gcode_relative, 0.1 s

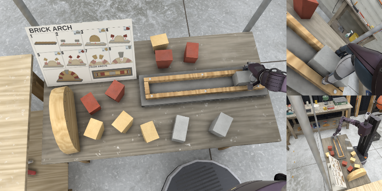R 506 -282 831, -1 -2 -100, 98 -21 0, 69, tips 13 -3 105, 17 78 105, 3 78 105, -11 78 103, -23 77 91. Base. Camera 252 305 1873, 30 -11 -95, -34 -94 0

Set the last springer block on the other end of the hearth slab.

G91 G1 X0.0 Y0.2 Z1.5 A0.0 B0.0 C0.0 S72.8
M100 (thumb) -0.3 -4.6 1.0
M100 (index) 1.0 2.7 0.2
M100 (middle) -0.1 3.6 0.2
M100 (ring) 0.0 3.9 0.2
M100 (little) -1.0 5.9 -2.9
